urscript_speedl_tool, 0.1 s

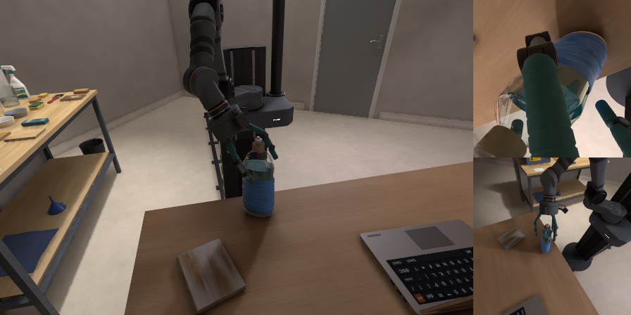R 42 417 620, 48 87 -13, -86 44 -27, 116. Camera 572, -2 51 86, 100 5 0

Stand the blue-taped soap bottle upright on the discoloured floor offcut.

speedl(in_tool([-0.008, -0.005, 0.052, 0.00, 0.00, 0.00]), a=5)
rq_move(24)
